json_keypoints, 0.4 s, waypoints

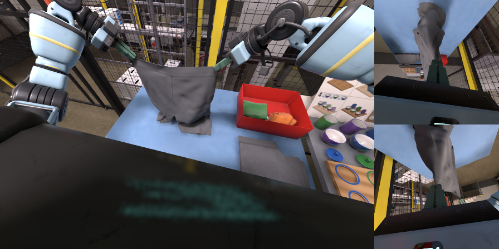R 555 17 370, 23 63 -74, -94 33 -1, 3. L 552 368 369, 22 -58 -78, 97 8 22, 3. Base. Head 14 54. Camera 100 18 620, 56 14 -81, 25 -97 0
{"right": {"points": [528.3, -58.9, 458.7, 566.4, 12.9, 369.7, 544.6, 20.5, 369.5]}, "left": {"points": [526.0, 437.8, 462.6, 563.5, 368.6, 371.3, 541.4, 366.9, 366.4]}, "base": [0.0, 0.0, 0.000], "head": [0.251, 0.951]}

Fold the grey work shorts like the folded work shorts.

{"right": {"points": [527.7, -59.2, 460.0, 566.8, 12.3, 371.0, 543.2, 20.6, 370.8]}, "left": {"points": [525.5, 437.9, 463.7, 564.6, 368.9, 372.7, 539.5, 366.9, 367.1]}, "base": [0.0, 0.1, 0.000]}
